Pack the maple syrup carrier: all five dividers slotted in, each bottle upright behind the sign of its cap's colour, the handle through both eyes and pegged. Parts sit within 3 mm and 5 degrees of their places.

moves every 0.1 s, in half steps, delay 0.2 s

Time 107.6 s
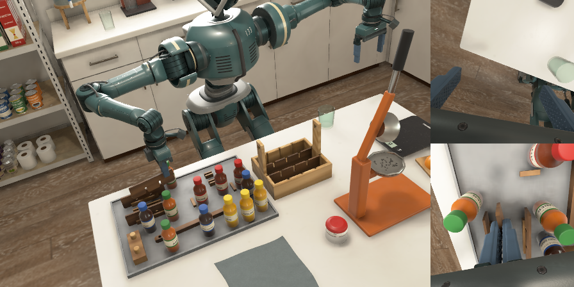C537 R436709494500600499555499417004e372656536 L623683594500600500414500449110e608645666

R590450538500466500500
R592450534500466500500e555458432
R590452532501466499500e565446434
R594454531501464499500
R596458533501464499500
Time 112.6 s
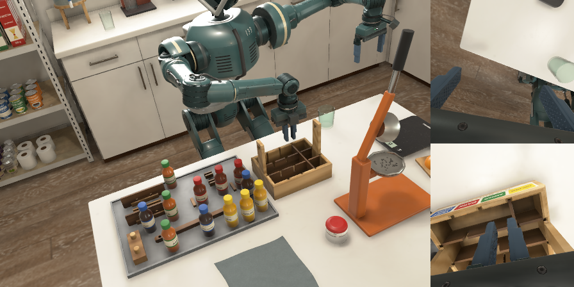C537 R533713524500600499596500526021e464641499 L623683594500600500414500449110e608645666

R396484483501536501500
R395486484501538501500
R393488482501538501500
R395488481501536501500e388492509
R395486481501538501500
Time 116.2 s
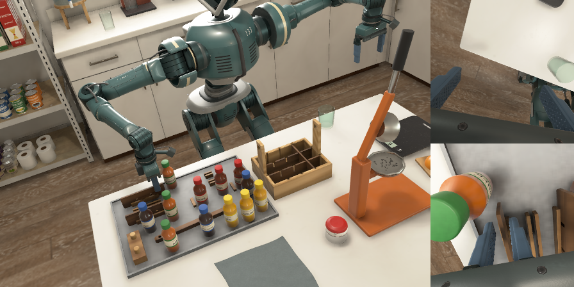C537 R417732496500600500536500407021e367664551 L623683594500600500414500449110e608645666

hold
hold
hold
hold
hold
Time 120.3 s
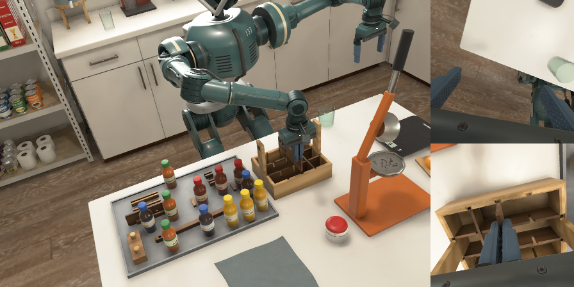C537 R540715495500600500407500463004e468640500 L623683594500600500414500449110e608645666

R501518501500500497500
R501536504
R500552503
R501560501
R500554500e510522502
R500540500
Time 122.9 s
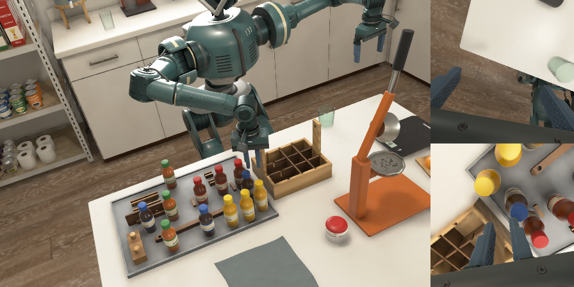C537 R498706481501600500401501512021e426631499 L623683594500600499414499449110e608645666

R391498477500534500500e403524527
R391498477501534501500e405536531
R389500478501536501500
R392500481501536501500
R392500481500536503500e421542546
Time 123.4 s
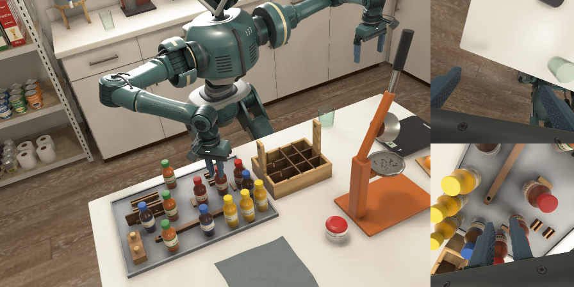C537 R468706475501600500410501543021e400638507 L623683594500600500414500449110e608645666

R394498480499534501500e431542548
R388500479500534500500e436538551
R391500482501534501500
R391500482500534503500
R391500482500534503500
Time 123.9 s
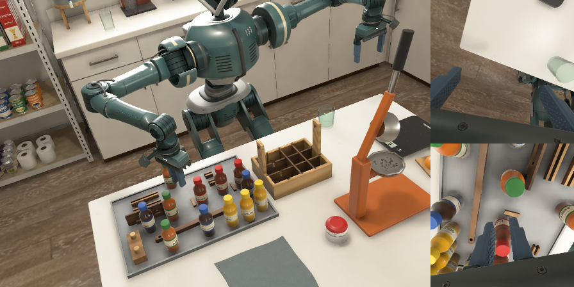C537 R438706470501600500428501570021e382648521 L623683594500600499414500449110e608645666

R391498482500534500500
R393502482500534500500
R403518484501532501500e481524533
R414536488500528503500e486524529
R440558492499518501500e491516516
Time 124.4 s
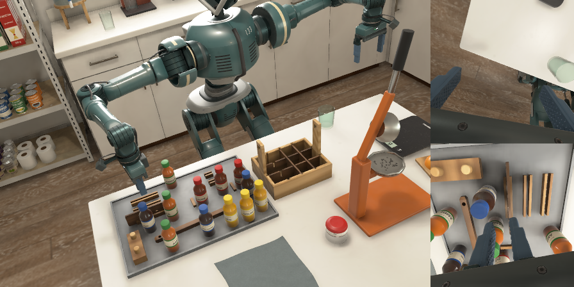C537 R409707466501600500454500589021e374656533 L623683594500600500414500449110e608645666

R463574495500512500500e497506508
R483566499e499498501
R494546500
R500522500
R500506500
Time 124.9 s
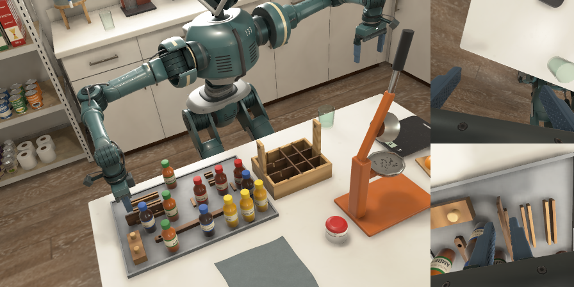C537 R400724465501600500463500593021e373658535 L623683594500600500414500449110e608645666

hold
hold
R501514499
R501528499499500501500
R500536500
R500532500
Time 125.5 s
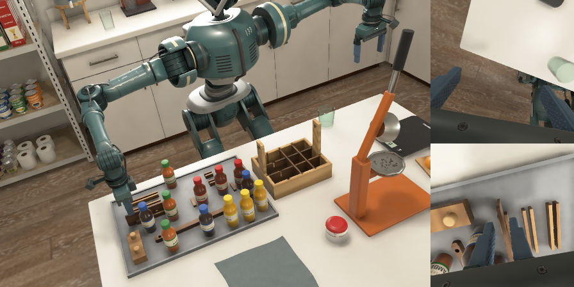C537 R400727465501600500464501593021e373657534 L623683594500600500414500449110e608645666

R501520499
hold
R500500500
R500500500500500500479
R500500500
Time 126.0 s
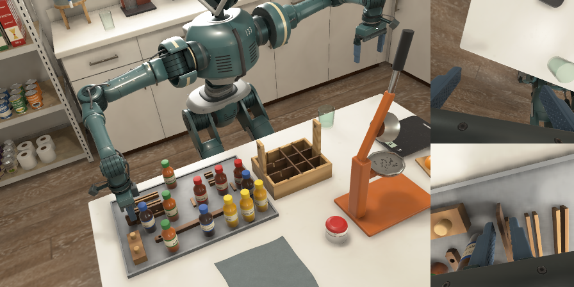C537 R400731465500600499463501593021e374657533 L623683594500600500414500449110e608645666

hold
hold
hold
hold
R500496500
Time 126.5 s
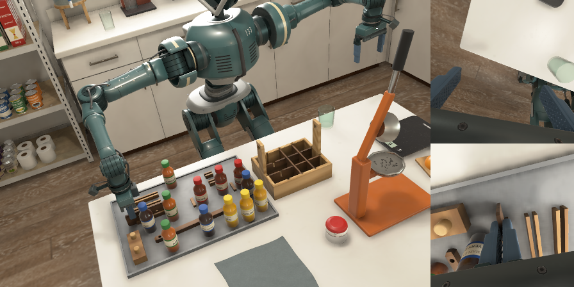C537 R400731465500600500463501593004e374657533 L623683594500600500414500449110e608645666

R500484500
R503466503
R513446512500494500500
R526430523500488500500
R547434535500480500500
R568444547501472499500
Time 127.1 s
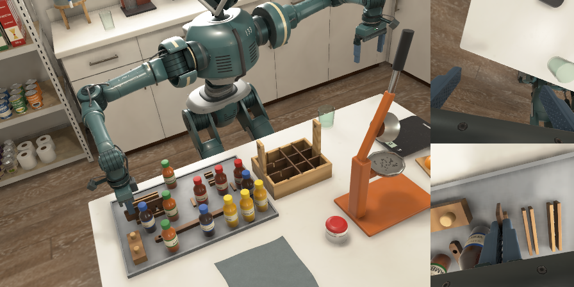C537 R403720467500600499459501591004e372658536 L623683594500600500414500449110e608645666

R582452547503468500500
R590456544501466499500
R593458535501466499500
R596456533500466500500
R597456528500466500500
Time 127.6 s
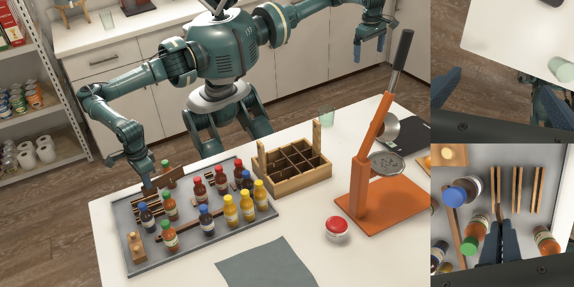C537 R422708478501600499437501578004e373656534 L623683594500600500414500449110e608645666

R598456526501466499500
R596458521501466499500
R599462519501466499500
R601466517501466499500e561456443
R604468517500466500500e573450443
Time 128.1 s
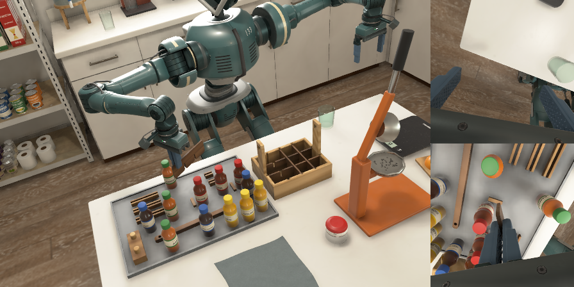C537 R448696484500600500416500554004e384648519 L623683594500600500414500449110e608645666

R604468515499466499500
R604470512500464497500
R603472510501464499500
R604470509500464500500
R604470509499464499500
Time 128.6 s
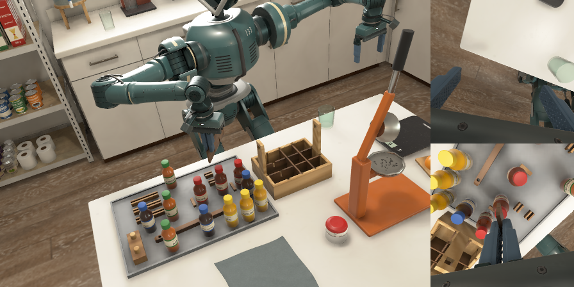C537 R476688488501600500403501523004e406636505 L623683594500600500414500449110e608645666

R603472508499466499500
R604476506500466500500e600476483
R604484506500464500500e601480490
R606496505499464499500e601488496
R599512503500466497500
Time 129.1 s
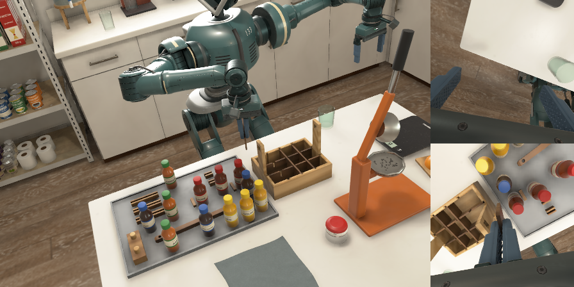C537 R505680490500600500400500490004e433629499 L623683594500600500414500449110e608645666

R582536502501472499500
R562560501500478500500
R535582501499488499500
R516594500499496499500
R503602500
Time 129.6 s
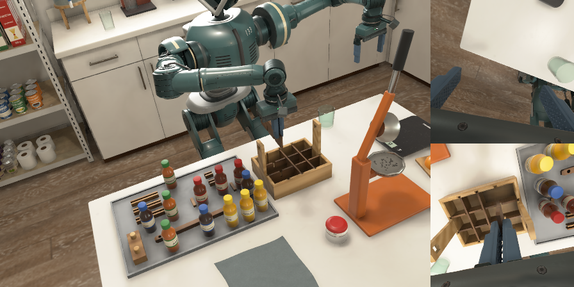C537 R528692491500600500407500464004e452635498 L623683594500600500414500449110e608645666

R500598500
R497574500
R497546500
R497522500
R500506500
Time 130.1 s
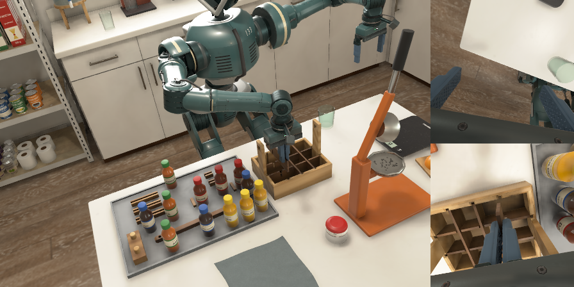C537 R528713491501600500407501464004e454645496 L623683594500600500414500449110e608645666

hold
R500498500500498500500
hold
hold
R501518499
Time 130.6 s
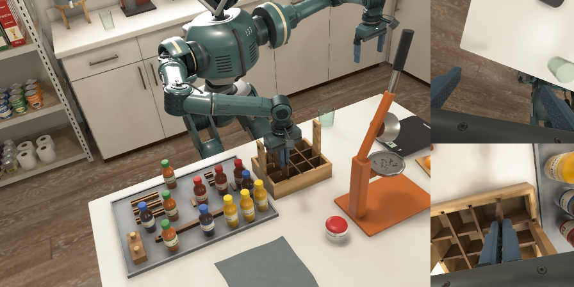C537 R528715491501600500407501463004e454646496 L623683594500600500414500449110e608645666

R501538499
R500556500
R500562500499500499500
R500554500
R500540500
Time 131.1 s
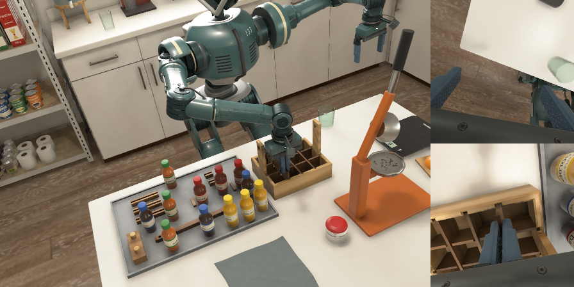C537 R528725490501600500407501463004e455651496 L623683594500600500414500449110e608645666

R500522500
R500506500500500500512
R500500500
hold
hold
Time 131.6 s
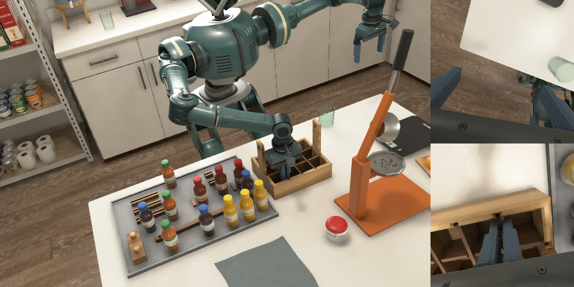C537 R528731490501600500407501463016e456654496 L623683594500600500414500449110e608645666

R500498500
R500484500
R499466499
R490440495e485464498
R479422495e470454497
R460416488e452450497
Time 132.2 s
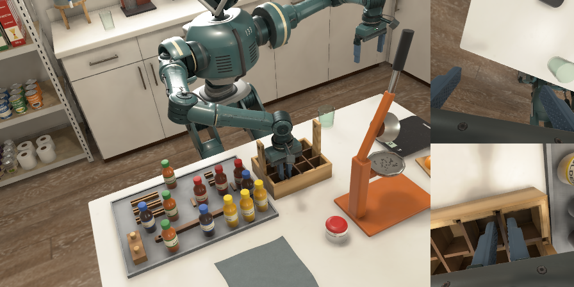C537 R528726490501600500407501463016e454650496 L623683594500600500414500449110e608645666

R443420481501500501523e436460498
R431432476e428468500
R424450474
R416480475
R416506475
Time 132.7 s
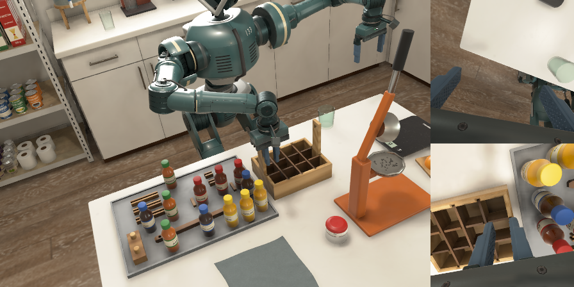C537 R514705486501600500407501463030e437640496 L623683594500600500414500449110e608645666

R433516479
R458514486
R481508493
hold
hold
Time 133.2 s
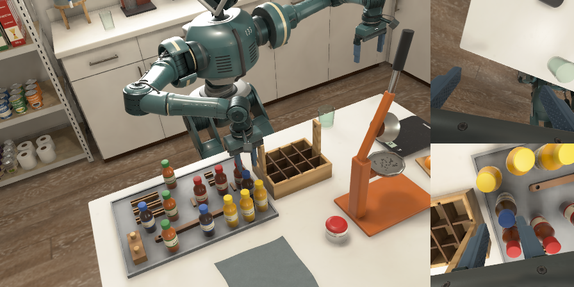C537 R497706481501600500407501463039e423642497 L623683594500600500414500449110e608645666

hold
R500516503
R498532504
R498540504
R498536504
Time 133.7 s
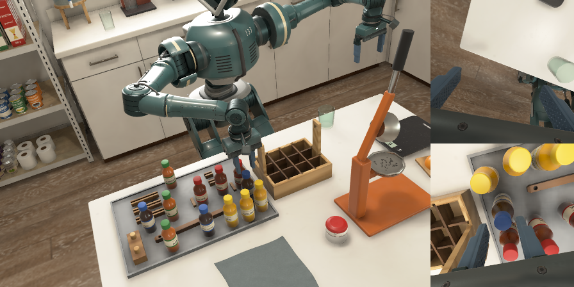C537 R497710481501600500407501463039e423643497 L623683594500600500414500449110e608645666

R498522504
hold
hold
R501500499500500500461
hold
R500500500
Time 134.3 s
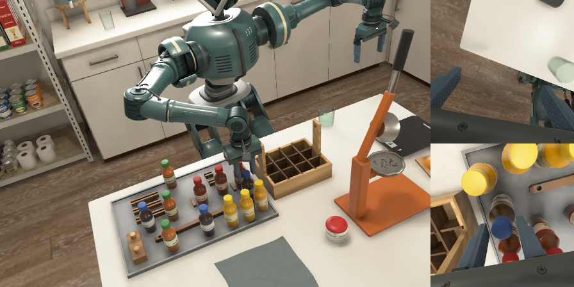C537 R496715482501600500407501463039e423645497 L623683594500600500414500449110e608645666

hold
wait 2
R500498500
R500486500
R500468500
R500440500
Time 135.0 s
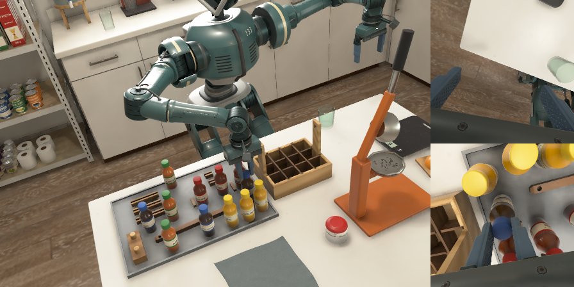C537 R496714482501600500407501463026e423645497 L623683594500600500414500449110e608645666

R501418499e495462507
R504404499
R510402499
R527416497
R546430494
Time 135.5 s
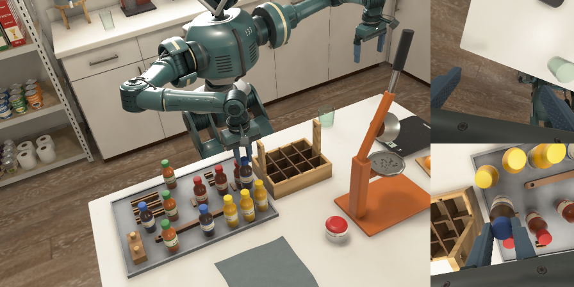C537 R497695482501600500407501463026e423636498 L623683594500600500414500449110e608645666

R564456497
R574480502
R573512510
R564538518
R548558527
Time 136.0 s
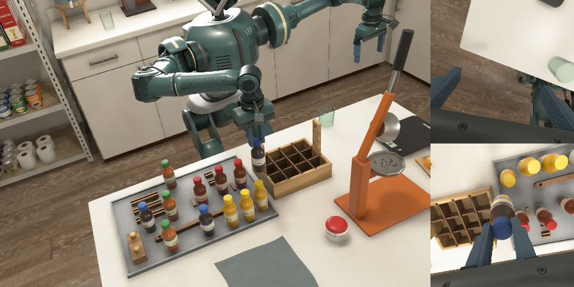C537 R512682481500600500407500463026e440632497 L623683594500600500414500449110e608645666

R532566530e530516498
R518554527e517512498
R509534519
R502516511
R500504503
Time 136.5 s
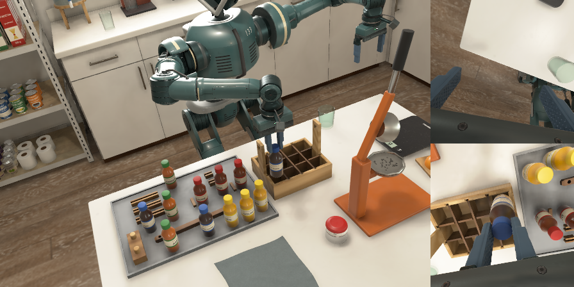C537 R522697488501600500407501463026e447636496 L623683594500600500414500449110e608645666

hold
hold
R499510501
R500522503
R500538503500502500500
R500546500
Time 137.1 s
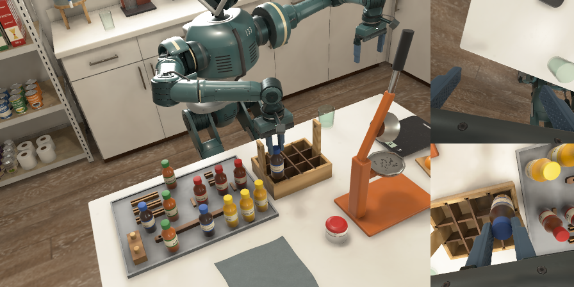C537 R522700489501600500407501463026e447638496 L623683594500600500414500449110e608645666

R500550500
R500548500
R500538500
R500524500
R500512500
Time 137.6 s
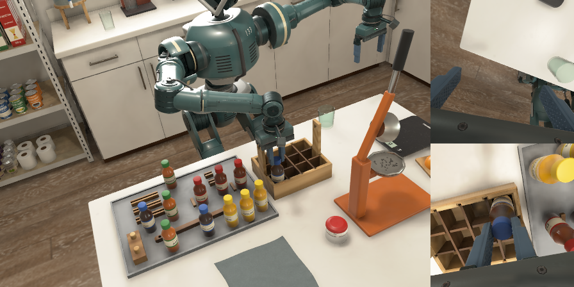C537 R522713489501600500407501464026e448644495 L623683594500600500414500449110e608645666

R500504500500500500510
R500504500500500500508
hold
hold
R500496500
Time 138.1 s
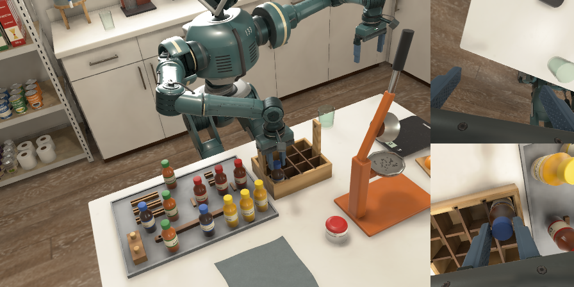C537 R522715489501600500407501464034e448644495 L623683594500600500414500449110e608645666

R500484500
R496468498
R486446494
R471430488
R453424483
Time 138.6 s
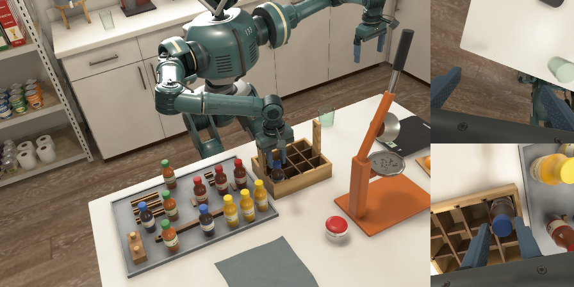C537 R521710489501600500407501464034e446641495 L623683594500600500414500449110e608645666

R439434479500500500505
R426456483
R420484491
R422510508
R429530526501500501500e433510512
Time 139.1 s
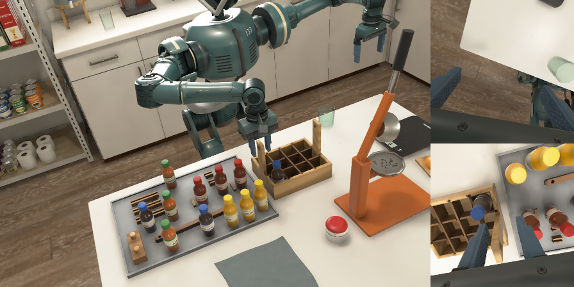C537 R506694485501600500407501464039e428636497 L623683594500600500414500449110e608645666

R448544544e448508511
R463550554e468516507
R480542544
R493532528
R499516514
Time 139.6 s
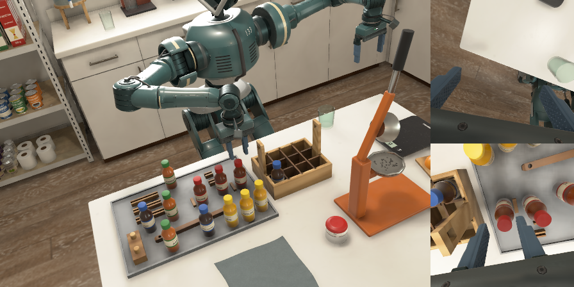C537 R491704495501600500407501464039e416640500 L623683594500600500414500449110e608645666

hold
R500500500
hold
R500502500
R500516500
R499530499500498500500
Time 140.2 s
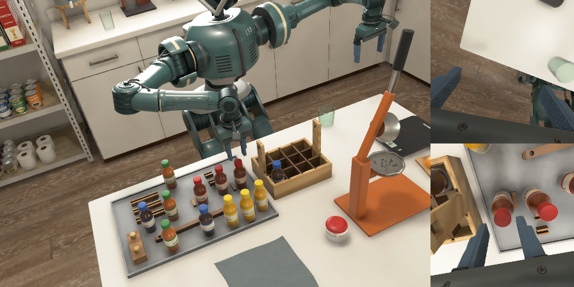C537 R491707497501600500407501464039e416641500 L623683594500600500414500449110e608645666

R500538497
R500536500
R500522500
hold
hold
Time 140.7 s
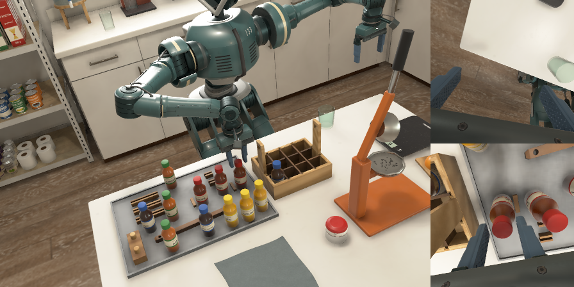C537 R491715497501600500407501463039e416644499 L623683594500600500414500449110e608645666

R500498500500500500461
hold
R500500500
hold
R500498500
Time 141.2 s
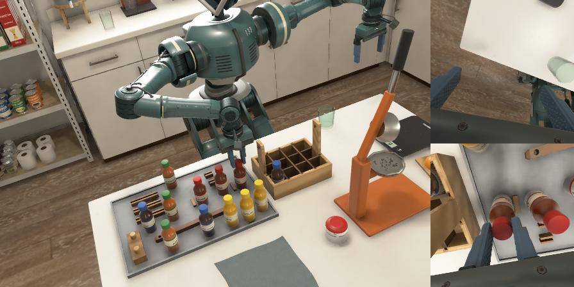C537 R491715497501600500407501463026e416644499 L623683594500600500414500449110e608645666

R500488500
R501472501
R502450509
R507434517
R519434534e515462502
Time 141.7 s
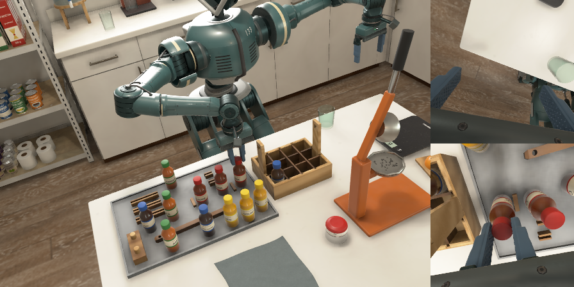C537 R491709497501600500407501463026e416642499 L623683594500600500414500449110e608645666

R533446546
R554460551
R572472551
R584480546
R586488539
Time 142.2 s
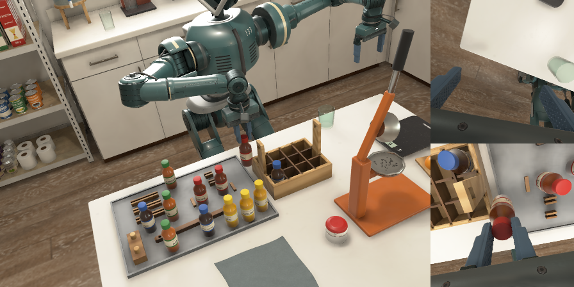C537 R502696509500600500407500463026e428634498 L623683594500600500414500449110e608645666

R583502533
R574516526
R556518517
R535512509
R517506504
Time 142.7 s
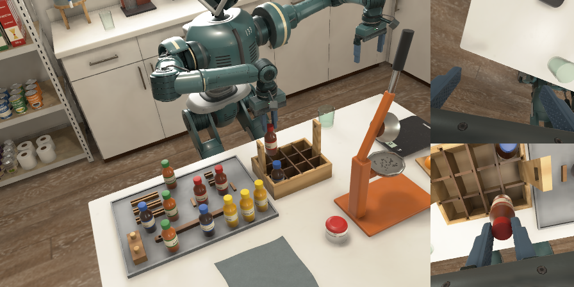C537 R522697517500600500407500463026e450634497 L623683594500600500414500449110e608645666

hold
hold
hold
hold
R499510499e501496501
R497522497
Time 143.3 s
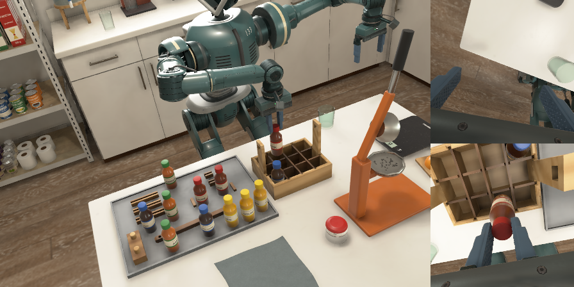C537 R525698517500600500407500463026e452634498 L623683594500600500414500449110e608645666

R497536500
R499546501
R500550500
R500548500
R500538500
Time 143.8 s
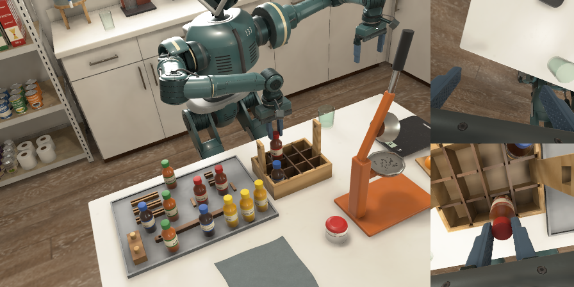C537 R524708517500600500407500463026e453638497 L623683594500600500414500449110e608645666

R500526500
R500512500
R500504500500500500510
R500502500500500500508
hold
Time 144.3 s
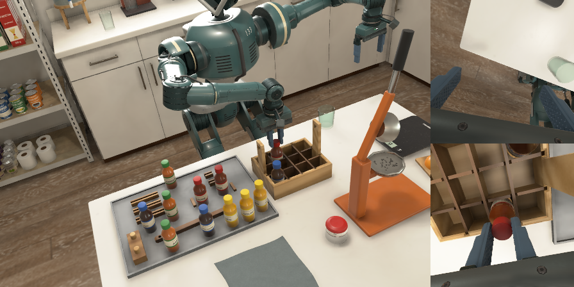C537 R524715517500600500407500463026e454641496 L623683594500600500414500449110e608645666

hold
R500498500
R500486500
R502468496
R509448486
R517436471
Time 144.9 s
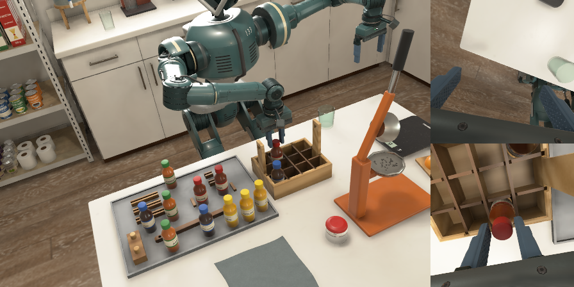C537 R524713517500600500407500463034e453640497 L623683594500600500414500449110e608645666

R520446453
R518462436500500500505
R503484419
R487498410
R467506406
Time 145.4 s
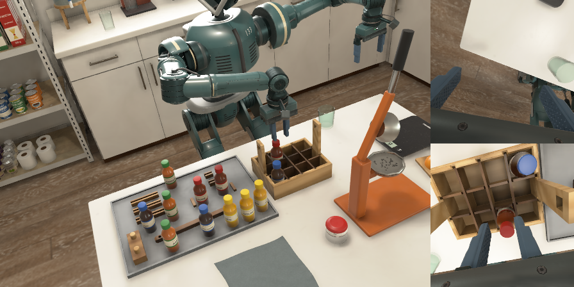C537 R528700505501600500407501463039e453636497 L623683594500600500414500449110e608645666

R456508411499500501500
R446508415
R440510420
R438518427e456510496
R444526440e463508498
